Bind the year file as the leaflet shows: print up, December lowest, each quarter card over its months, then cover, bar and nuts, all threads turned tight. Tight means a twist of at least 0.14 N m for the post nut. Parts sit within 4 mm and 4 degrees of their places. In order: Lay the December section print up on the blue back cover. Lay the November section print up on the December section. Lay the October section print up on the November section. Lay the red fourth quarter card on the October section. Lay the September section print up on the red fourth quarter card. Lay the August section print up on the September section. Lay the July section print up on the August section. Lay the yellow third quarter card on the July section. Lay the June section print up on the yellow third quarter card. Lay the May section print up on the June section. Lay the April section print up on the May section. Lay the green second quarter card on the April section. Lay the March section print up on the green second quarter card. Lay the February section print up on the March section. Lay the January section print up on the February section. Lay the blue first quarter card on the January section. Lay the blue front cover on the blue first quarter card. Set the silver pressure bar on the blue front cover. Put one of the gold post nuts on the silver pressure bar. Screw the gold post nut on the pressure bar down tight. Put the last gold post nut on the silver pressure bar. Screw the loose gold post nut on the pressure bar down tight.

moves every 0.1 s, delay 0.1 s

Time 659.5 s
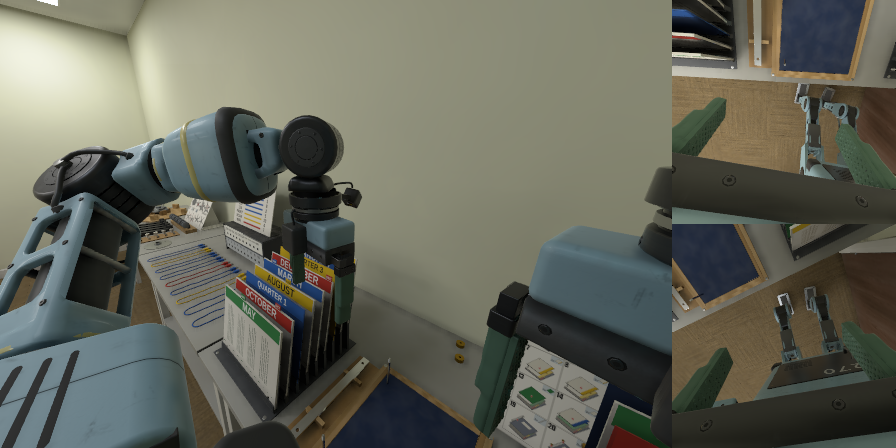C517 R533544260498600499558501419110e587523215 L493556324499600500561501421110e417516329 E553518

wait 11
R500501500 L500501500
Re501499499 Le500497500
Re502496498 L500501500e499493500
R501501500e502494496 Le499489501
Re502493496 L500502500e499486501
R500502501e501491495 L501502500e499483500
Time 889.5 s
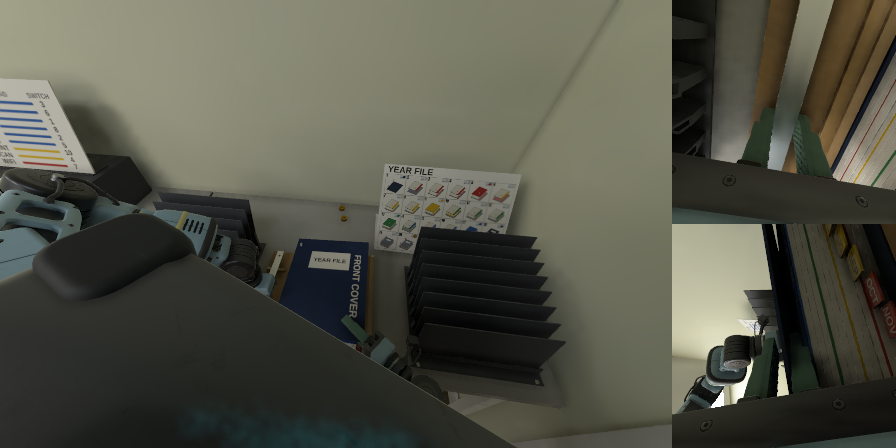C545 R505644307433505574507600500013e553629191 L442666329500600500599500488021e389560314 E530545

R502502491 L500490500
R504503483 L500481501
R506503476 L499472501
R507503472 L500466500
R507503471 L500464499
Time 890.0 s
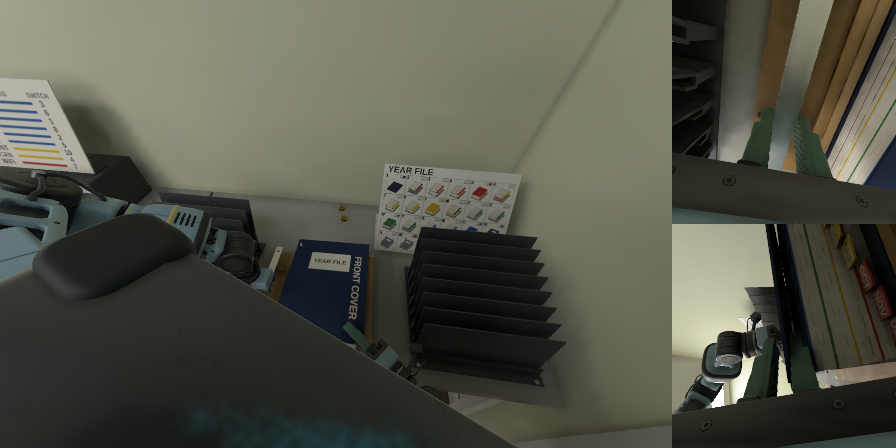C545 R507644300433505574507600500013e555628182 L443657329500600500599500488021e384555310 E530545

R511498472499499500504 L506468498
R517492472 L514474495
R524486472500500502506 L523483491
R528483470 L529492489
R529482469501499502505 L527500489e520504519
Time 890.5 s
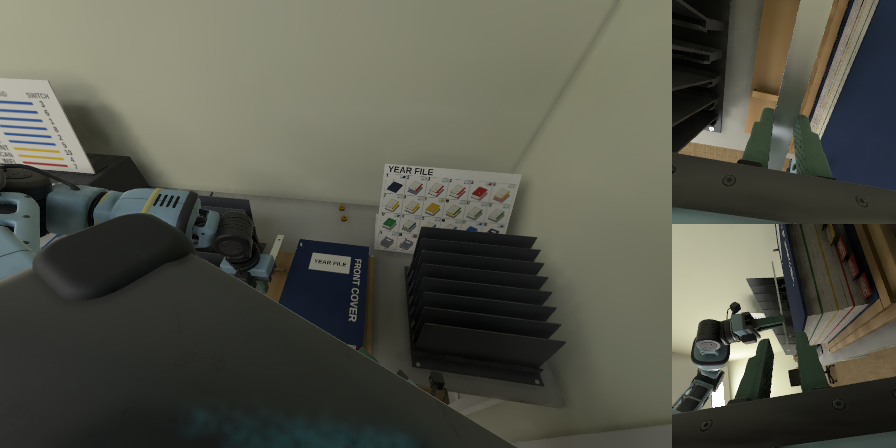C545 R516640285433505574506600499024e563625166 L450643326500600500599500488021e385554312 E530545

R527482471501499502500 L521502492
R523485477500499502500 L513501495
R515490484
R508495491500500501500
L500500500
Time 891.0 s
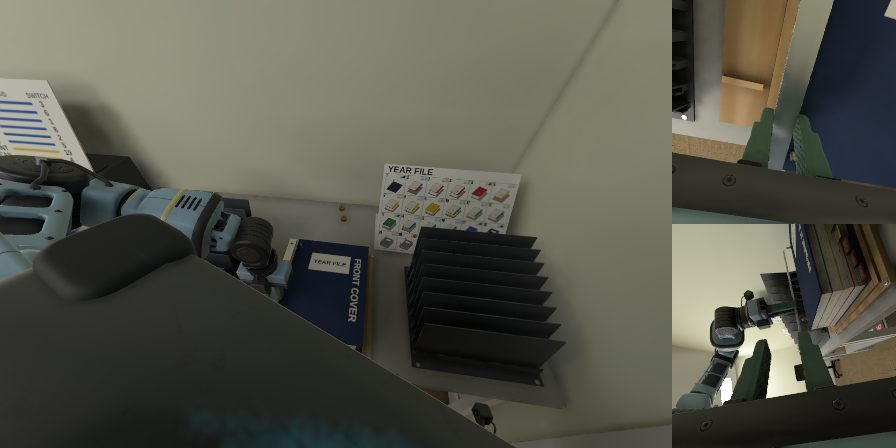C545 R527633272432503573504600499029e570619155 L458644323500600500599500488021e390555316 E530545

hold
hold
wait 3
R500501500
hold
hold
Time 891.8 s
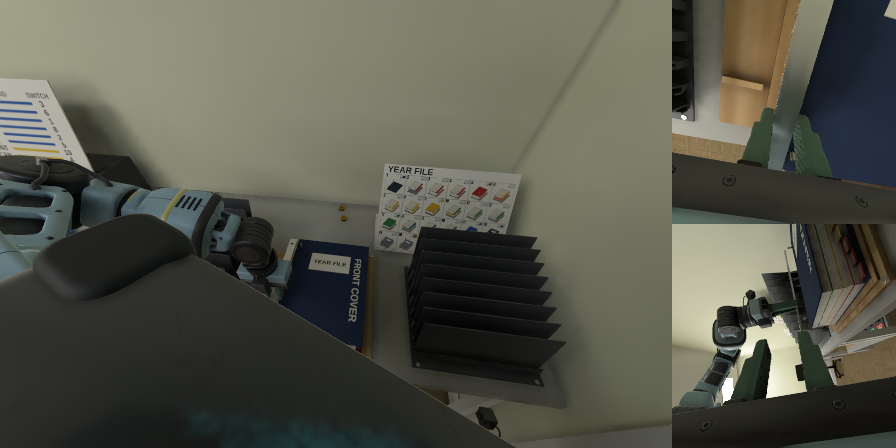C545 R528633272432503573503600500029e569619155 L458644323500600500599500488021e390555316 E530545

hold
L503500501
L507500503500501500500
L511500505
L514500506
L511501505
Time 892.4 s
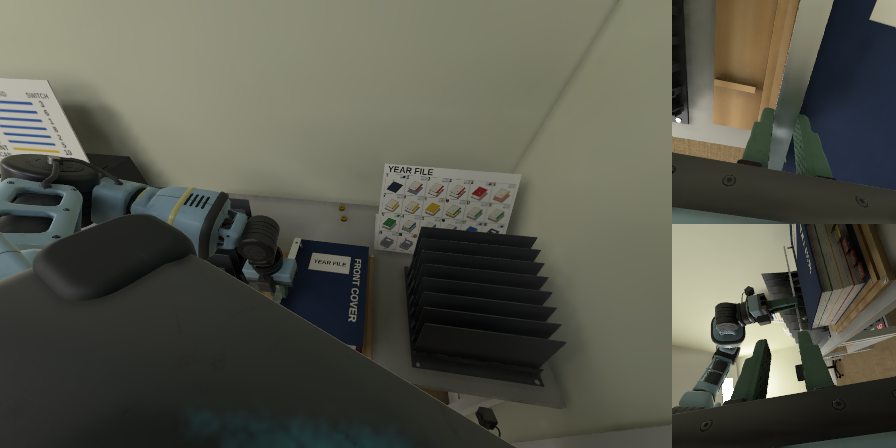C545 R528633272432503573503600500029e569619155 L462644325500600500599500487021e394556319 E530545

L506502503
L502503501
L501505500
L500507500
L500507500
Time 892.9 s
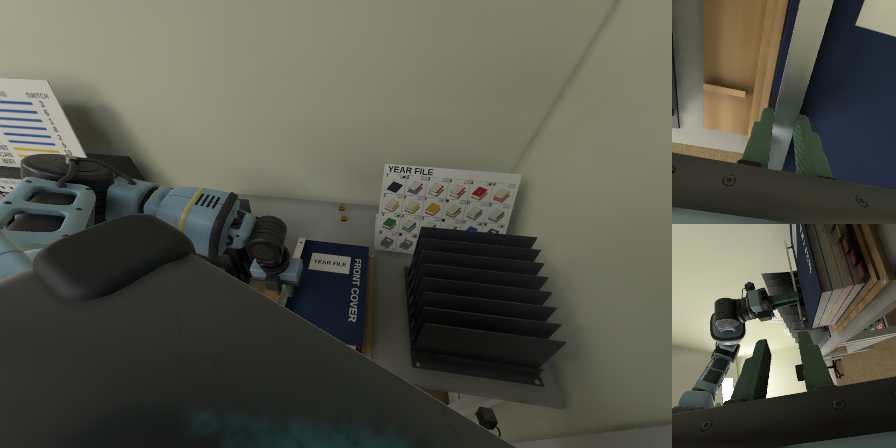C545 R528633272432503573503600500029e569619155 L464646326500600500599500487021e396557321 E530545

L500506500
L500505500
hold
hold
hold
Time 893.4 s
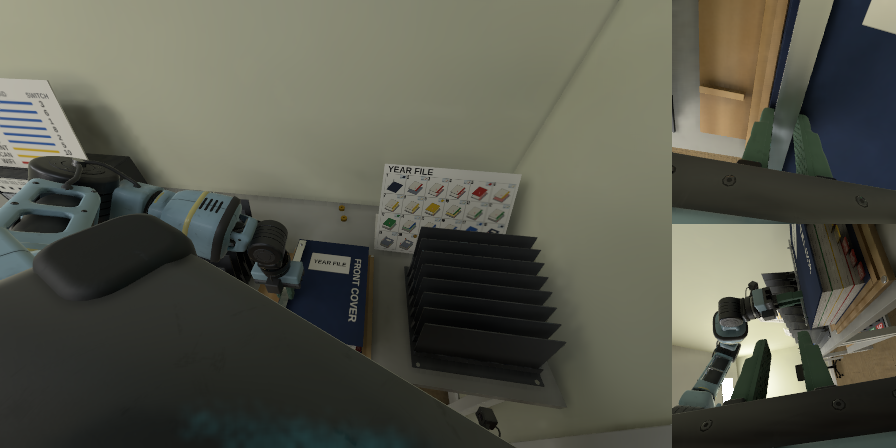C545 R528633272432503573503600500029e569619155 L464648326500600500599500487021e397558321 E530545

L500500500500500500513
hold
hold
hold
L500496500
L500489500
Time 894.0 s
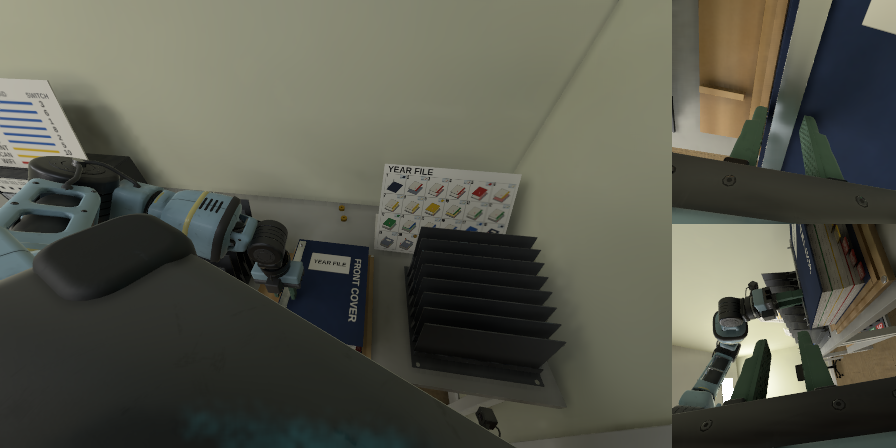C545 R528633272432503573503600500029e569619155 L464648326500600500599500487034e397558321 E530545

L500480502501500500508
L501473506
L506477520502501500500
L514489540503501500500
L519500554504500500500e524498516
